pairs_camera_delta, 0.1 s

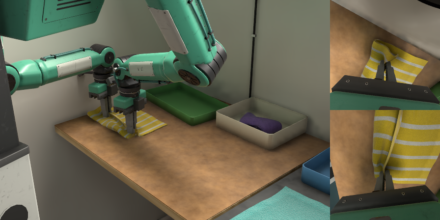R -108 60 1387, 2 92 40, 55 -34 76, 4. L -203 10 1507, 4 91 41, 55 -36 75, 6. Base. Camera 639, -2 -91 -41

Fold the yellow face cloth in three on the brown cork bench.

R: position x=+0 y=+1 z=+0 rotation rx=+0.0 ry=+0.0 rz=-0.1 grip=+2 | L: position x=+1 y=+0 z=+2 grip=+2 | base forward=+0 left=+0 turn_left=+0.0
